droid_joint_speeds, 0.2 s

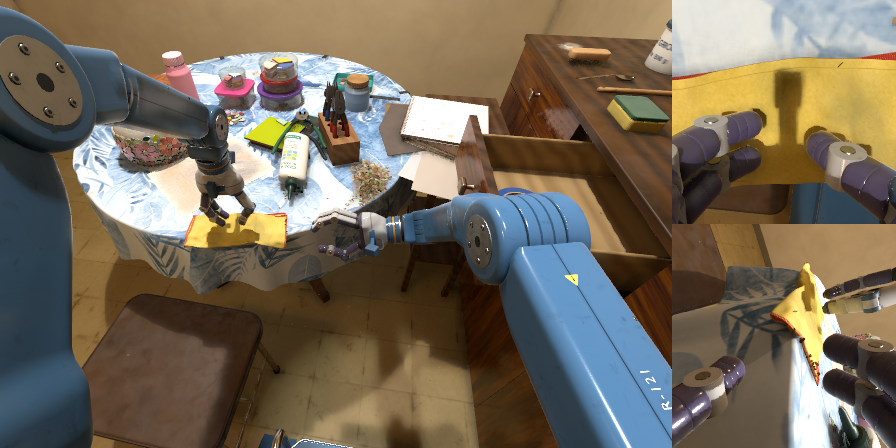R joints 102 -13 62 89 -78 -125, 600 113 769, -9 97 -21, 25 23 94, 45, tips 0 -32 145, 12 31 146, -12 31 146. L joints 134 13 83 -13 -50 90, 603 318 796, 1 3 -100, 2 -100 -3, 26, tips 0 22 146, 12 -21 147, -12 -21 147. Torso joints 560. Head 9 47. Camera 154 12 1320, 66 10 -74, 15 -99 0

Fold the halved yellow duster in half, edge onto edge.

[-0.01, 0.00, -0.01, 0.00, 0.00, 0.00, 0.64, 0.000, 0.000, 0.000, 0.000, 0.000, 0.000, 0.000, 0.000, 0.000, -0.09, -0.07, -0.02, 0.05, 0.05, 0.67, 0.80, 0.000, 0.000, 0.000, 0.000, 0.000, 0.000, 0.000, 0.000, 0.000, 0.000, 0.00, 0.00]
